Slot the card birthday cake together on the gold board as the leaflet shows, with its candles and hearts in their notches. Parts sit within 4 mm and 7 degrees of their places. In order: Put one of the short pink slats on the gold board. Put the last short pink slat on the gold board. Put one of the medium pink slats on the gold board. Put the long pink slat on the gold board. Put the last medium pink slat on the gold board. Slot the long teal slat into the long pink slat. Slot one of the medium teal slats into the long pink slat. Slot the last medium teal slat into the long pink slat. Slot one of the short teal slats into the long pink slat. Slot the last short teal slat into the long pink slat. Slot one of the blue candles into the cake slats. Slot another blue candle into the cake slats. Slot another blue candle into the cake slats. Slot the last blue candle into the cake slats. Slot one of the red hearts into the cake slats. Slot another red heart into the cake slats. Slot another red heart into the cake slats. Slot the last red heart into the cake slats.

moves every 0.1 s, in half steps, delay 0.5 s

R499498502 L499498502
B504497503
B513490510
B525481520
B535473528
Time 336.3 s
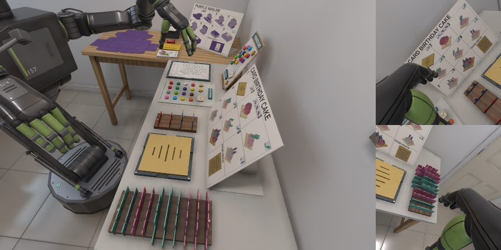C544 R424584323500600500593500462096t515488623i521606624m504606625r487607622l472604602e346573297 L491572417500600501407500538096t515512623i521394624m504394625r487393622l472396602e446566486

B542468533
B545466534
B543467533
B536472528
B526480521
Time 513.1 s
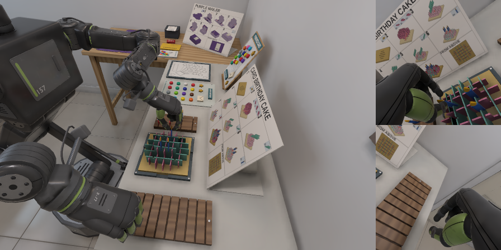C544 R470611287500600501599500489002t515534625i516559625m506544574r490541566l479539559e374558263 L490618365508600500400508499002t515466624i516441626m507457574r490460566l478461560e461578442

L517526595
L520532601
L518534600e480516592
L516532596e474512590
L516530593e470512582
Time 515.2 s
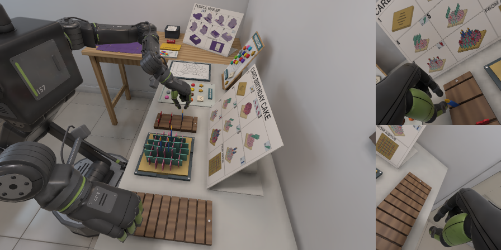C544 R470611287500600501599500489002t515534625i516559625m506544574r490541566l479539559e374558263 L499630408509600500400509499002t515466624i516441626m507457574r490460566l478461560e452582484

L499498502t500496500i500506500
hold
Lt500496500i501507499
Lt500496500i501505499
Lt500496500
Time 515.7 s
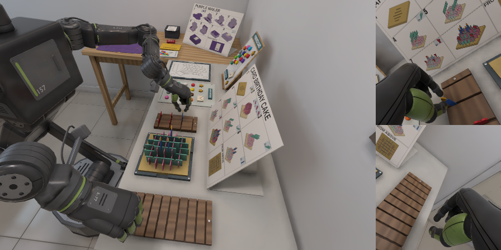C544 R470611287500600501599500489002t515534625i516559625m506544574r490541566l479539559e374558263 L499634409509600501400509499002t515466624i516441626m507457574r490460566l478461560e451584483

Lt500498499i500503499l501500499
Lt501497498i501505498m500500497r500499498l501499498
Lt501495498i501507498r500500497l501500497
Li501505499m500500497r500500497
L499496502m500500497r500500497l500500498
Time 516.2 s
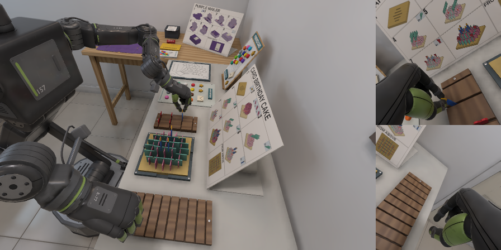C544 R470611287500600501599500489002t515534625i516559625m506544574r490541566l479539559e374558263 L499634409509600501400509499000t515462625i516447626m507457574r490460566l478461560e451584483

L499484502
L498470499
L492458487
L487454471
L477458446e525478449
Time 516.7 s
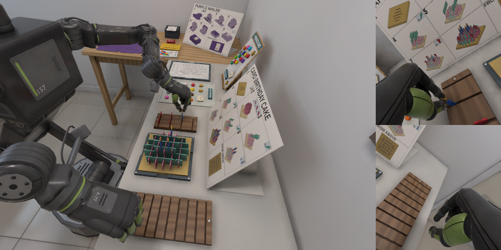C544 R470611287500600501599500489002t515534625i516559625m506544574r490541566l479539559e374558263 L499634409509600501400509499000t515462624i517448626m507457571r490460563l479461557e451584483

L471460424
L467462414502500501500
L467464414
L468462415
L467462416e515476409
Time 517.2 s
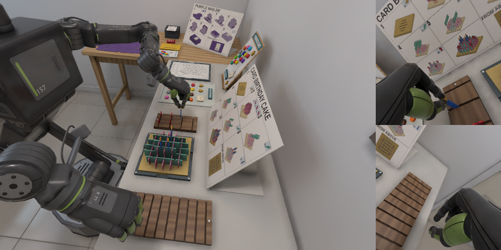C544 R470611287500600501599500489002t515534625i516559625m506544574r490541566l479539559e374558263 L497625404509600501400509498000t515462624i517448626m507457569r490460561l479460556e453582481

L468464422e508474419
L472472430e502484422
L481490451e499494450
L488508476
L495508494
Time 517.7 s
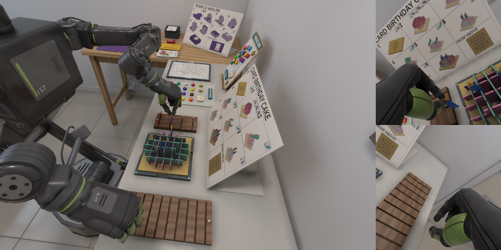C544 R470611287500600501599500489002t515534625i516559625m506544574r490541566l479539559e374558263 L489615379508600501400508499000t515462624i517448626m507457569r490460561l479460556e460577458

L497500500
hold
hold
L500500503495496496500
L501502506495494494500
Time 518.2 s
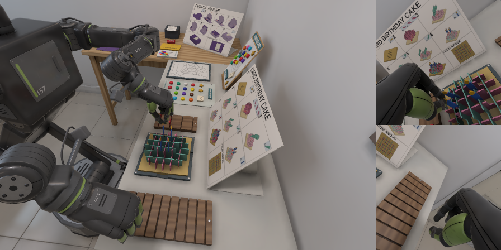C544 R470612287500600501599500489002t515534625i516559625m506544574r490541566l479539559e374558263 L483612365508600501400508499000t515462624i517448626m507457569r490460561l479460556e461573442

L501506506496496495500
L498510503
L499510502
L499510502
L499510502
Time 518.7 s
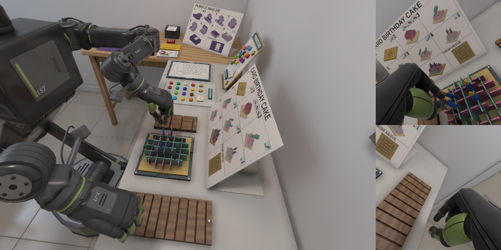C544 R470611287500600501599500489002t515534625i516559625m506544574r490541566l479539559e374558263 L483612365509600500400509497000t515462624i517448626m507457569r490460561l479460556e461574441

L498512503
L498510503
L499510502
hold
hold
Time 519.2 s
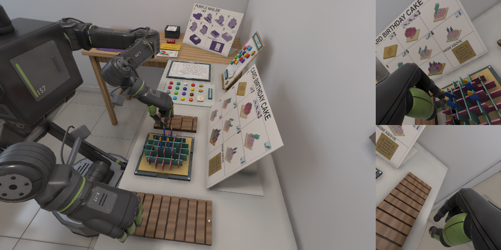C544 R470611287500600501599500489002t515534625i516559625m506544574r490541566l479539559e374558263 L484615365512599498401511495000t515462624i517448626m507457569r490460561l479460556e461576442

hold
hold
hold
hold
hold
Lt501497499i500502499
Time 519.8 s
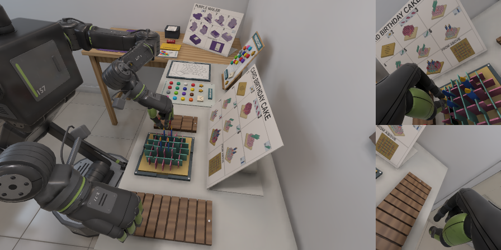C544 R470611287500600501599500489002t515534625i516559625m506544574r490541566l479539559e374558263 L484618365512599498401511495000t515462624i517448626m507457569r490460561l479460556e461578442

Lt500499500i500499500
Lt500502500i500498500
Lt500504500i499492502
Lt500505499i498486501m500500501r500500501l500500501
Lt500505500i498486501m500500503r500500502l500500502
Lt501500500i499497498m500500504
Lt500498501i500502499m500500502r500500502l500500502
Lt500497500m500500502r500500502
Lr500500502
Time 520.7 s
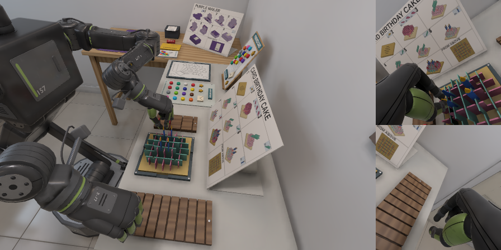C544 R470611287500600501599500489002t515534625i516559625m506544574r490541566l479539559e374558263 L484618365511599498401511495000t515465624i517446626m507457569r490460561l479460556e461578442

Ll501500501
Lr500500501
hold
hold
L498492503
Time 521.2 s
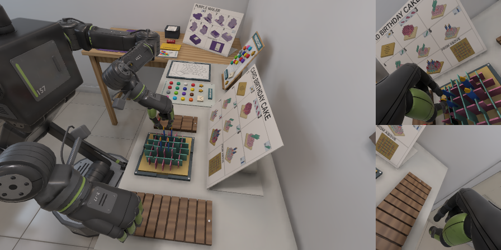C544 R470611287500600501599500489002t515534625i516559625m506544574r490541566l479539559e374558263 L484618365512599498401511495003t515466625i515440626m507457573r490460564l478461558e461578442

L498486503
L499476504
L500470507
L500482530494502501500
L502502558489502502500
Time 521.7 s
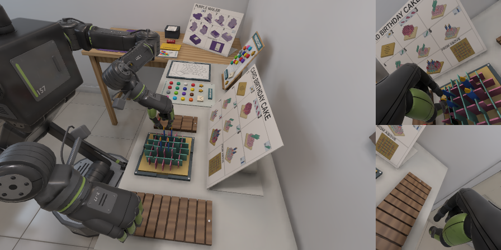C544 R470611287500600501599500489002t515534625i516559625m506544574r490541566l479539559e374558263 L484618365512599498401511495001t515465624i516440626m507457574r490460566l479461559e461578442

L504524580486502502500e493522594
L505540588485504504500e483528611
L504546590485504504500e472532616
L504544590483504503500
L504546590483502503500
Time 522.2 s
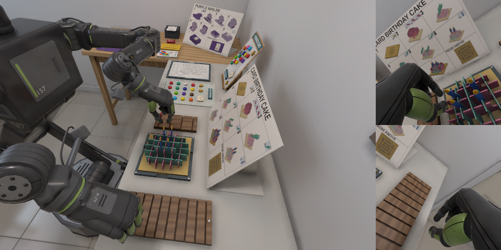C544 R470612287500600501599500489002t515534625i516559625m506544574r490541566l479539559e374558263 L484614369511599496401511496001t515465624i516440626m507457574r490460566l479461559e461576445

L504544590483502503500
L504542582485504504500
L502538571486502502500
L502534548492502501500
L501528523496502502500e480504520
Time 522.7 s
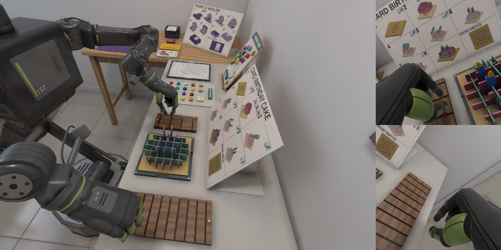C544 R470611287500600501599500489002t515534625i516559625m506544574r490541566l479539559e374558263 L486625393509598481400508498001t515465624i516440626m507457574r490460566l479461559e455584475

L500518507e494498508
hold
hold
hold
hold
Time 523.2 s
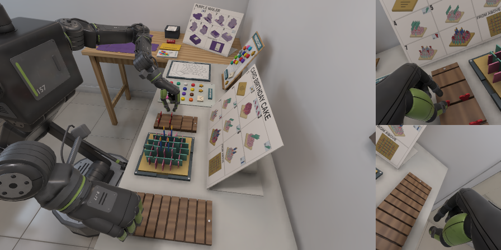C544 R470611287500600501599500489002t515534625i516559625m506544574r490541566l479539559e374558263 L487636410506595470400506499001t515465624i516440626m507457574r490460566l479461559e440589499

hold
hold
L498496499
hold
L500498500
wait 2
L499510502500498497500
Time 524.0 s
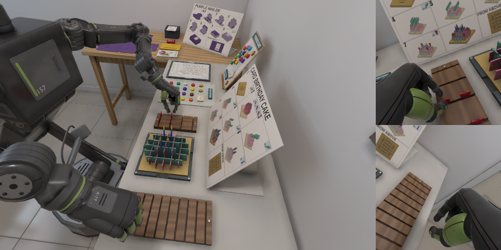C544 R470611287500600501599500489002t515534625i516559625m506544574r490541566l479539559e374558263 L487638411505595470400506499001t515465624i516440626m507457574r490460566l479461559e439589500

L499522502
L497524500
L499518502
L499510502
hold
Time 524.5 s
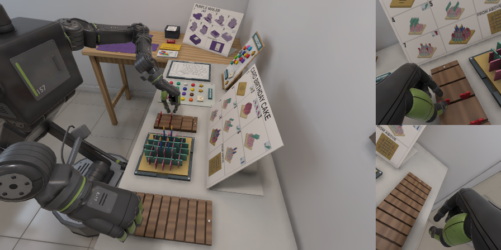C544 R470611287500600501599500489002t515534625i516559625m506544574r490541566l479539559e374558263 L487638410506595470400506499001t515465624i516440626m507457574r490460566l479461559e439589499

hold
Lt500496500i501506500
hold
Lt500496500i501506500
Lt500496500i501505499
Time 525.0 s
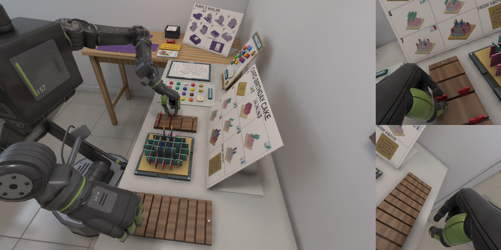C544 R470611287500600501599500489002t515534625i516559625m506544574r490541566l479539559e374558263 L487643410507595470400507499001t515465624i516440626m507457574r490460566l479461559e439591499

Lt500496500
Lt500498499i500504499
Lt500496498i500505498m500500498r500500498l500500498
Lt501495498i501506498m500500497r500500497
Li501506498m500500497l500500497
L499496502m500500497r500500497
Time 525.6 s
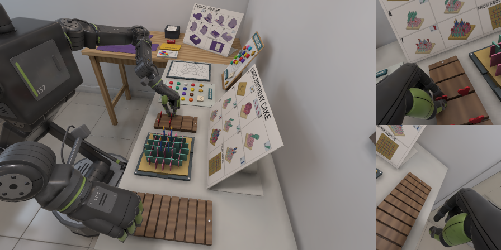C544 R470611287500600501599500489002t515534625i516559625m506544574r490541566l479539559e374558263 L487643410507595470400507499000t515461625i517446626m507457574r490460566l479461559e439591499

L499484502
L500470497
L503460482t500495499m500499499r500499499l500499499
L508456462
L516462435
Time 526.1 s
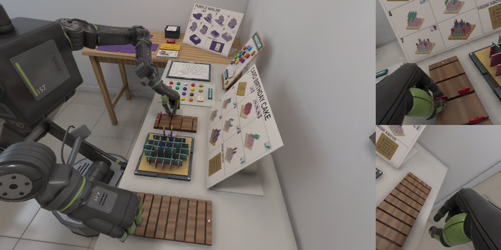C544 R470611287500600501599500489002t515534625i516559625m506544574r490541566l479539559e374558263 L487643410507595470400507499000t515461624i517447626m507457571r490460563l479460557e439591499

L522468412e559494417
L524470403e557490408
L524470403e549494407
L520472408498500499500e539494410
L518476419
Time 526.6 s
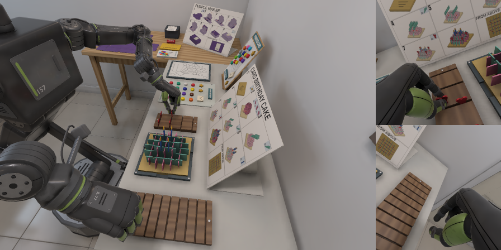C544 R470611287500600501599500489002t515534625i516559625m506544574r490541566l479539559e374558263 L488635406507595470400507498000t515461625i516448626m507456569r490459561l479460555e442589496

L513494445
L509508472
L504510491
hold
L498498503
